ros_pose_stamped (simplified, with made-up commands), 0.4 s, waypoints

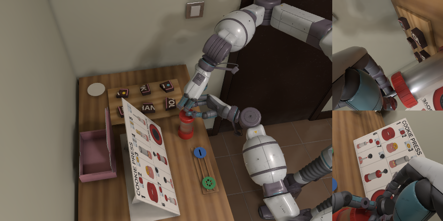R 622 -304 1088, 19 -17 -97, 70 72 1, 32, tips 20 31 153, 30 85 155, 6 83 154. L 618 -305 1037, 100 0 -5, 0 100 1, 7, tips 25 -44 152, 28 -72 155, 6 -72 154. Base. Camera 845 412 2022, -11 -59 -80, -98 18 0
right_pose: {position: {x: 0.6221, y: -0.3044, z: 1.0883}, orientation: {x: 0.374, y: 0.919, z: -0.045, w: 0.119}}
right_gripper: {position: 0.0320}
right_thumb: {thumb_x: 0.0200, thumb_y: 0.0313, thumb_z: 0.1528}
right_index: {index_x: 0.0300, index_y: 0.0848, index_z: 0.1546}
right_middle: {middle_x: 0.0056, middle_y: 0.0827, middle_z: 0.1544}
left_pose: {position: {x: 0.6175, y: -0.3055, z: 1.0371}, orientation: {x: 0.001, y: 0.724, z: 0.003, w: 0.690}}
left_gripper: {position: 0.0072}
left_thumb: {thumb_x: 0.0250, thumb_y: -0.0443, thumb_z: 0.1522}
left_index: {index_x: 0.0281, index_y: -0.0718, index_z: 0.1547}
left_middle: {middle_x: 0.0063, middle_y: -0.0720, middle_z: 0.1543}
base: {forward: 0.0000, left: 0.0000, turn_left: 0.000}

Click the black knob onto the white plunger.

right_pose: {position: {x: 0.6221, y: -0.3045, z: 1.0877}, orientation: {x: 0.374, y: 0.919, z: -0.046, w: 0.120}}
right_gripper: {position: 0.0348}
right_thumb: {thumb_x: 0.0200, thumb_y: 0.0294, thumb_z: 0.1519}
right_index: {index_x: 0.0297, index_y: 0.0860, index_z: 0.1547}
right_middle: {middle_x: 0.0064, middle_y: 0.0838, middle_z: 0.1546}
left_pose: {position: {x: 0.6172, y: -0.3043, z: 1.0343}, orientation: {x: 0.002, y: 0.727, z: 0.003, w: 0.687}}
left_gripper: {position: 0.0120}
left_thumb: {thumb_x: 0.0248, thumb_y: -0.0412, thumb_z: 0.1509}
left_index: {index_x: 0.0274, index_y: -0.0750, index_z: 0.1536}
left_middle: {middle_x: 0.0068, middle_y: -0.0753, middle_z: 0.1531}
base: {forward: 0.0006, left: 0.0000, turn_left: 0.000}
